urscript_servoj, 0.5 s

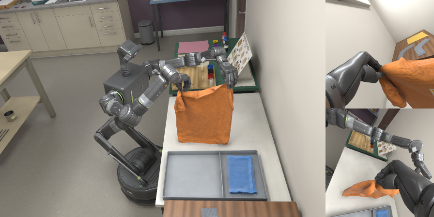R joints 113 25 -61 72 121 -92 -31, 470 -44 424, 0 11 -99, -5 99 11, 0, tips 14 43 125, 22 51 126, 2 52 126, -13 47 122, -28 49 109. L joints 107 24 -65 55 95 -53 -9, 703 75 426, 35 -39 -85, -65 55 -52, 0, tips 15 -39 125, 22 -51 126, 5 -49 126, -13 -47 121, -27 -49 110. Torso joints 226. Base. Camera 1165 -1134 1305, -49 62 -61, 84 53 -13
servoj([1.9642, 0.4334, -1.0631, 1.2528, 2.1181, -1.6096, -0.5362]) # right
rq_move(255) # right
set_thumb([0.014, 0.043, 0.125]) # right
set_index([0.022, 0.051, 0.126]) # right
set_middle([0.002, 0.052, 0.126]) # right
set_ring([-0.013, 0.047, 0.122]) # right
set_little([-0.028, 0.049, 0.109]) # right
servoj([1.8717, 0.4160, -1.1289, 0.9681, 1.6613, -0.9280, -0.1611]) # left
rq_move(255) # left
set_thumb([0.015, -0.039, 0.125]) # left
set_index([0.022, -0.051, 0.126]) # left
set_middle([0.005, -0.049, 0.126]) # left
set_ring([-0.013, -0.047, 0.121]) # left
set_little([-0.027, -0.049, 0.110]) # left
set_torso([0.226])
set_base([0.000, 0.000, 0.0000])

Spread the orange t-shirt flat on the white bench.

servoj([2.0310, 0.4456, -1.0706, 1.0725, 2.1586, -1.7094, -0.6368]) # right
set_thumb([0.020, 0.079, 0.105]) # right
set_index([0.018, 0.029, 0.115]) # right
set_middle([0.005, 0.040, 0.119]) # right
servoj([1.9298, 0.2616, -1.1245, 0.7821, 1.6308, -0.8812, -0.1583]) # left
set_thumb([0.019, -0.074, 0.105]) # left
set_index([0.019, -0.030, 0.116]) # left
set_middle([0.005, -0.036, 0.120]) # left
set_ring([-0.013, -0.046, 0.121]) # left
set_base([0.000, 0.000, 0.0001])
